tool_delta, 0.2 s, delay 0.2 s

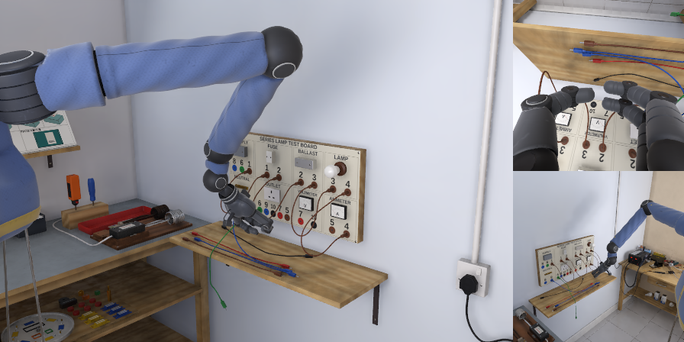R 11 603 1650, 53 76 39, -69 11 72, 12, tips 0 -18 159, 15 17 160, -15 17 160. Base. Camera 1577, 0 24 97, 100 1 0

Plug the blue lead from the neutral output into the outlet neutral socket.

R500464577488498505501t500500500i500500500m500500500 B500500500
